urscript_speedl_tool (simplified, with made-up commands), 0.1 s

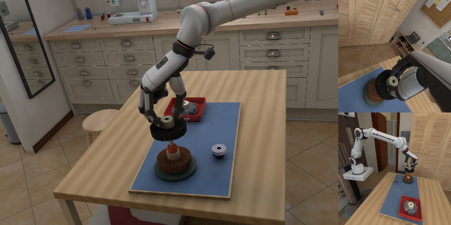R -77 492 839, 1 100 1, -97 1 -23, 31, tips 22 42 176, 34 93 178, 9 94 178, -14 60 80, -31 59 72. Camera 1558, -7 49 87, 99 14 0

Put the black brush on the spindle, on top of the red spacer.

speedl(in_tool([0.003, 0.005, 0.121, 0.00, 0.00, 0.00]), a=5)
rq_move(225)
set_thumb([0.000, 0.000, 0.000])
set_index([0.000, 0.000, 0.000])
set_middle([0.000, 0.000, 0.000])
set_ring([0.000, 0.000, 0.000])
set_little([0.000, 0.000, 0.000])
